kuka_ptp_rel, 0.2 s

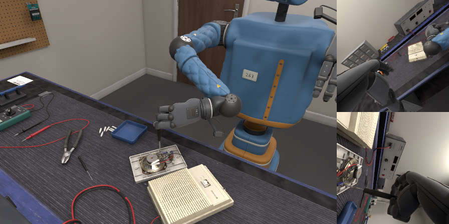R joints 100 6 -110 74 22 -114 47, 651 -185 146, 8 -94 -32, 95 -2 30, 0, tips 17 33 108, 25 55 109, 6 45 63, -14 43 56. L joints 115 51 -67 125 85 -104 71, 439 202 280, 0 0 -100, -100 0 0, 96, tips 17 13 122, 29 -106 123, 6 -107 125, -18 -107 121. Torso joints 328. Camera 1105 159 548, -69 -46 -55, -55 83 0

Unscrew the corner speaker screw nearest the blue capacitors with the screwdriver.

R: PTP_REL {A1 0.13, A2 0.23, A3 0.04, A4 -0.13, A5 -0.06, A6 0.33, A7 -0.22}
